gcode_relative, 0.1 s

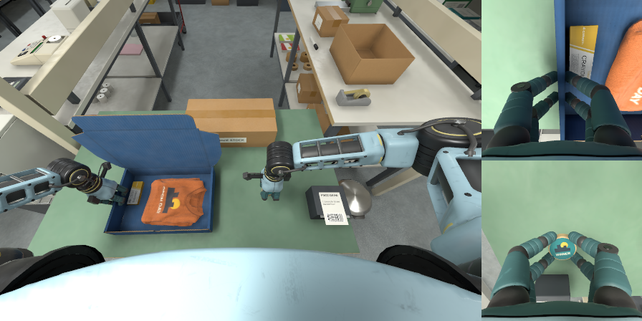R 344 -95 97, 1 0 -100, 100 0 1, 15, tips 19 -14 130, 19 17 131, -19 21 131, -19 -19 131. L 324 458 54, 0 1 -100, 0 -100 -1, 4, tips 19 10 131, 19 -11 131, -19 -10 131, -19 11 130. Base. Head 0 60. Camera 119 2 698, 50 0 -87, 0 -100 0

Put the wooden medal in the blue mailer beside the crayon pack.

T1 G91 G1 X-6.4 Y2.5 Z0.3 A0.0 B0.0 C0.0 S0.4
T2 G91 G1 X0.1 Y-10.7 Z0.0 A0.0 B0.0 C0.0 S0.0
